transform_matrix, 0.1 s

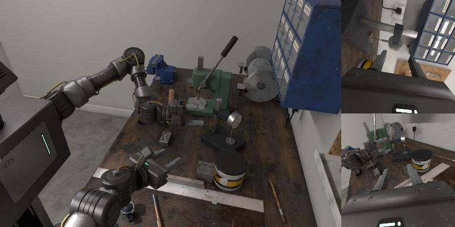R 574 87 179, 41 87 -26, 90 -43 0, 49. L 635 356 156, 99 14 0, 0 0 100, 60. Camera 702 -422 721, -19 79 -58, 97 24 0
right matrix: 0.110 0.905 0.412 0.574 0.238 -0.426 0.873 0.087 0.965 0.002 -0.263 0.179; gripper: 0.049
left matrix: -0.143 0.001 0.990 0.635 0.990 0.000 0.143 0.356 0.000 1.000 -0.001 0.156; gripper: 0.060

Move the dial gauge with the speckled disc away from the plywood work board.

done
